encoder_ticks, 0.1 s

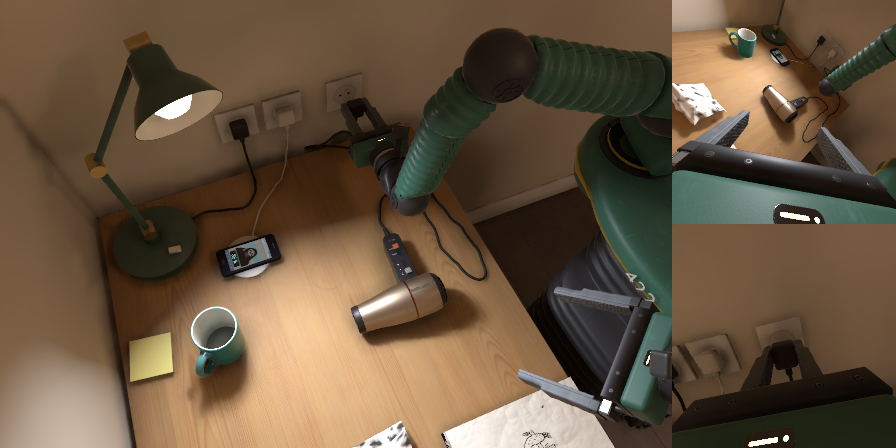R joints 17 65 -2 106 75 -82 172, 410 -579 137, -4 -100 -8, -100 4 0, 35. L joints -8 1 -7 139 75 44 72, 410 14 280, 31 -67 -67, -79 -57 21, 110. Torso joints 604. Base. Camera 739 98 908, -20 -48 -86, -92 40 -1
2242,2792,2029,3255,2906,1120,4009,35,1955,2065,1970,3632,2905,2543,2872,110,604,0,0,2048

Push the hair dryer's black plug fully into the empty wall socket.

2245,2792,2026,3253,2903,1125,4008,0,1955,2066,1970,3632,2905,2544,2871,110,604,0,0,2048
